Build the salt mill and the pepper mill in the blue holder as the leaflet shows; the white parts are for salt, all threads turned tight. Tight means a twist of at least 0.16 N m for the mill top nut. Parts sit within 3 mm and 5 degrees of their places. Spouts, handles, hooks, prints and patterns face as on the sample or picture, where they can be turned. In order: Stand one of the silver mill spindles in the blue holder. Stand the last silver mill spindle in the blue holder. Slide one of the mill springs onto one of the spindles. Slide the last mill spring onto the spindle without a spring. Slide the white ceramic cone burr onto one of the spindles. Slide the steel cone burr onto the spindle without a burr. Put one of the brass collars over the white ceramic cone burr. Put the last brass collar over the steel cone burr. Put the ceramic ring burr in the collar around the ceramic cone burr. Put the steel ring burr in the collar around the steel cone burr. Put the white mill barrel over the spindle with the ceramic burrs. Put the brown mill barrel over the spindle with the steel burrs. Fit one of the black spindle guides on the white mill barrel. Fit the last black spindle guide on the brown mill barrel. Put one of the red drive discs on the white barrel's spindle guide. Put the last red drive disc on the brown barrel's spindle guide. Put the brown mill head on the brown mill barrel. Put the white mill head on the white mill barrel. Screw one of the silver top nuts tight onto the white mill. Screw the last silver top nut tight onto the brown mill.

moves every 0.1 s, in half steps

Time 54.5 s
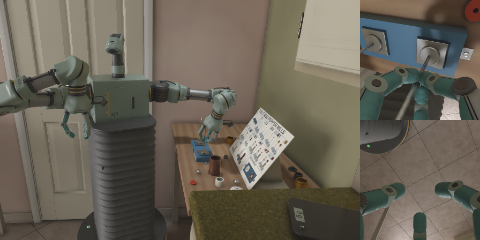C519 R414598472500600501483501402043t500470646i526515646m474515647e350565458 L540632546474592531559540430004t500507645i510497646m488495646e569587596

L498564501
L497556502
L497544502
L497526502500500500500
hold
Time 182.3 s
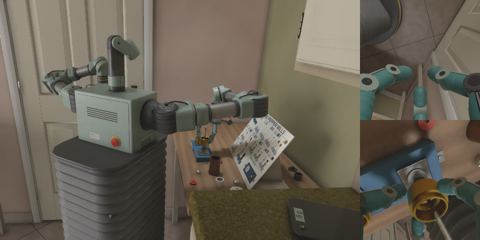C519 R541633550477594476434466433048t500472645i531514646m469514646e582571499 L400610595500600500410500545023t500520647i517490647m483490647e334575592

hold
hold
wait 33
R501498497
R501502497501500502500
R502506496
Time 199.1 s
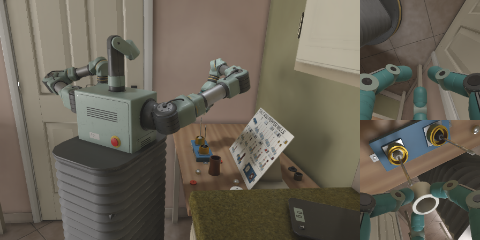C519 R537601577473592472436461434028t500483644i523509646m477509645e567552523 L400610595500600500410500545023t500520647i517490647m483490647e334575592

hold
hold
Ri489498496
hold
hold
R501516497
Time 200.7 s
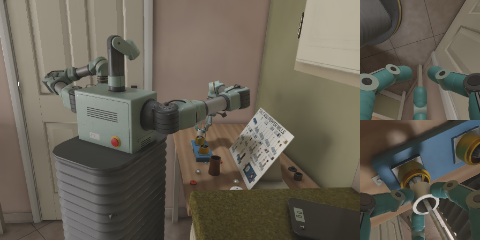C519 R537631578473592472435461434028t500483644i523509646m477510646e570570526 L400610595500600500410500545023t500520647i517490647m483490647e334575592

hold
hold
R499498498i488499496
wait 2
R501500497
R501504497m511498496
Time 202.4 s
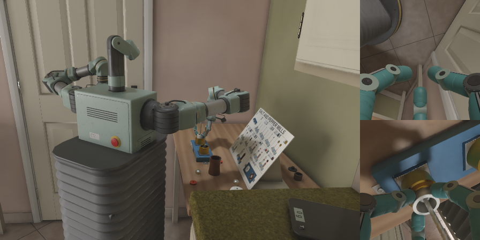C519 R537637578473592473435462434027t500485643i523510646m477510646e570574526 L400610595500600500410500545023t500520647i517490647m483490647e334575592

R499504496
R501498497t500498501
hold
hold
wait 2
Ri489498497
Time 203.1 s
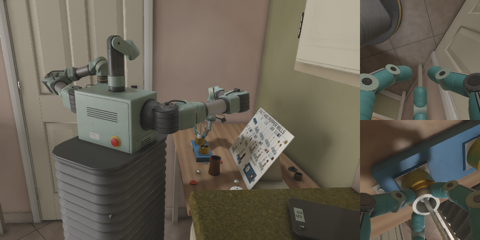C519 R538637578473592472435461434028t500484643i523509646m477510646e570574526 L400610595500600500410500545023t500520647i517490647m483490647e334575592

R499498496t500499500i491498497m509498497
Rt500499500i497499499m503499499
Ri501500500m499500500
Rt500498500i502501500m498501500
Rt500496501i502502500m498502500
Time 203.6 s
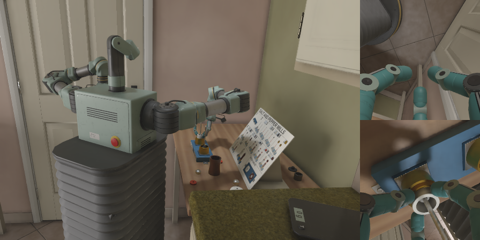C519 R537637578473592472435462434030t500484642i525510646m475510646e570574526 L400610595500600500410500545023t500520647i517490647m483490647e334575592

Rt500495501i503502500m497502500
Rt500487502i505505500m495505500
Rt500487503i503505501m497504501
Rm498504501
Rt500495502
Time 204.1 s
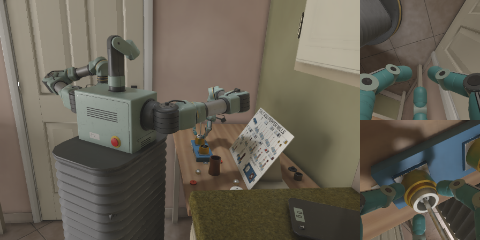C519 R537637578473592472435461434049t500469646i529516647m471516647e570574526 L400610595500600500410500545023t500520647i517490647m483490647e334575592

R501496497i500501500
R501476497i500501500
R501448497t500499500
R499410498
R499382498
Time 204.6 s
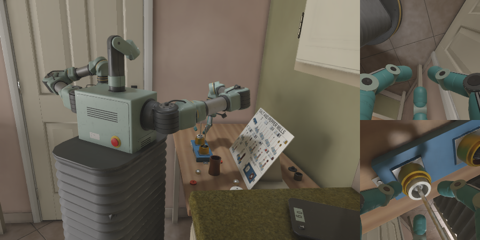C519 R538628578473592473435462434050t500467647i529516647m471516647e570571526 L400610595500600500410500545023t500520647i517490647m483490647e334575592

R499366498
R499364496
R497382492502500499500
R493404483504500495500
R485432457512500489500
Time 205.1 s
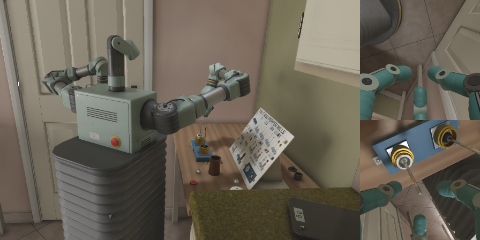C519 R537605577475593474435464434051t500466647i529516647m471516647e568555524 L400610595500600500410500545023t500520647i517490647m483490647e334575592

R474456426519500482500
R465482396526500475500
R458502378529500471500
R455520373532500469500
R455532378531500471500
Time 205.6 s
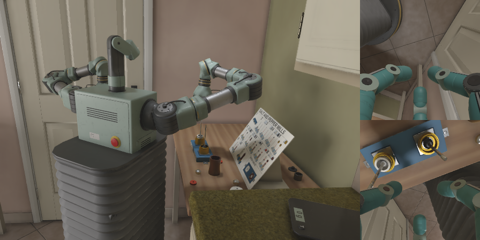C519 R530603557493599492430489429051t500466647i529516647m471516647e575554507 L400610595500600500410500545023t500520647i517490647m483490647e334575592

R463540399523500480500
R474542426514500488500
R484532455504500495500
hold
hold
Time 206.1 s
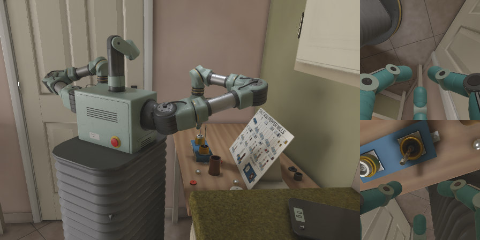C519 R526610545500600500430501429051t500466647i529516647m471516647e579557500 L400610595500600500410500545023t500520647i517490647m483490647e334575592

hold
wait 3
R501492497e500496500 L501492497e501494502
R501480497e500484500 L501480497e501482502
R501464497e500468500 L501464497e502468503
R499448498e500454500 L499446498e504454502
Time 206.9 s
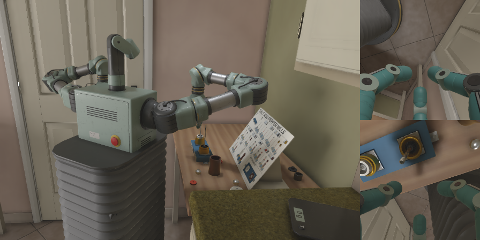C519 R526608545500600500430500429051t500466647i529516647m471516647e579555500 L400607595500600500410500545023t500520647i517490647m483490647e334573592

R499440498e498448501 L499440498e505450504
R499444498e498450501 L499444498e505450504
R501450497e501454502 L501450497e505454504
R501448497e501452502 L501448497e502450503
R501446497e501448502 L501444497e502448503
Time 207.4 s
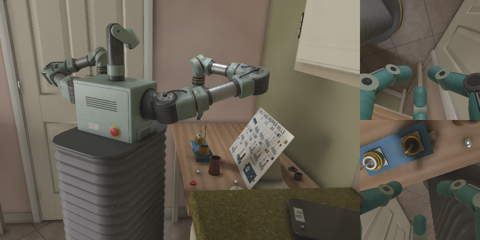C519 R526597545500600500430500429051t500466647i529516647m471516647e579545500 L400596595500600500410500544023t500520647i517490647m483490647e335563592

R501442497e501446502 L501442497e501444502
R501440497e501444502 L501440497e501442502
R499440498e501442502 L501440497e501442502
R499440498e499442503 L501440497e501442502
R499444498e499444503 L501444497e501446502
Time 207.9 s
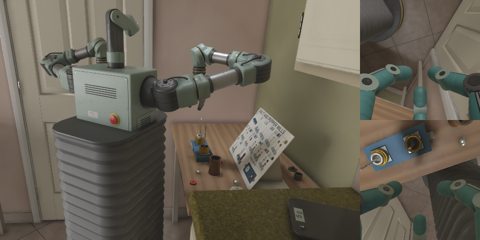C519 R526585545500600500430500429051t500466647i529516647m471516647e579533500 L400585595500600500410500545023t500520647i517490647m483490647e335551592

R501444497e501446502 L501444497e501446502
R501448497e501448502 L499448498e501446502
R499456496e501454502 L499456498e500452500
R499472496e501468502 L498470497e500466500
hold
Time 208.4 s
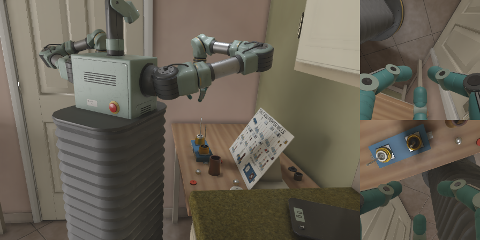C519 R526575545500600500430500429051t500466647i529516647m471516647e579523500 L400575595500600500410500545023t500520647i517490647m483490647e334541592

R499494498
L501496497
R499496498
hold
hold
hold
